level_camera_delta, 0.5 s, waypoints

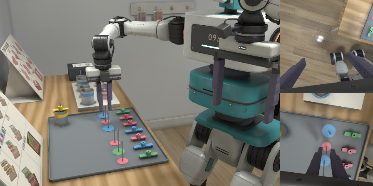R -141 482 1130, 0 100 0, 96 0 28, 24. L 243 295 682, 0 100 0, -65 0 76, 128. Base. Camera 1351, 0 35 94, 100 1 0

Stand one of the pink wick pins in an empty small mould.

R500500500500500501476 L500500500 B500500500
